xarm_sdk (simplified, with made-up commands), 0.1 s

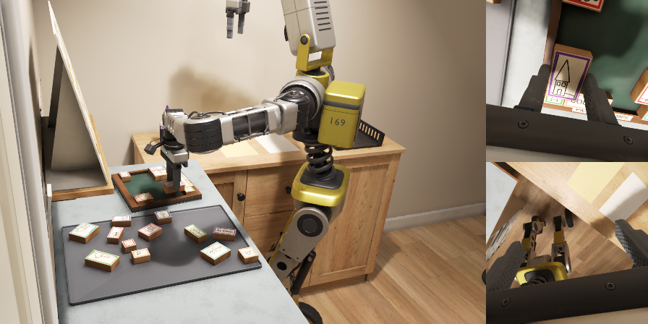R 387 -253 451, 0 0 -100, 0 -100 0, 110. L 388 257 64, 0 0 -100, 74 -67 1, 40. Base. Camera -180 1444 756, 25 -87 -42, -95 -31 7
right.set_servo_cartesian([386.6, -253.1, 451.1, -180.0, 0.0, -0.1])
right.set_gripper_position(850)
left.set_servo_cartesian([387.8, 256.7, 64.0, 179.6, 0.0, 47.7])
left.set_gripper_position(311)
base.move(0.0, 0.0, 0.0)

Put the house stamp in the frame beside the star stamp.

left.set_servo_cartesian([386.6, 254.4, 59.3, 180.1, -0.1, 47.1])
left.set_gripper_position(245)
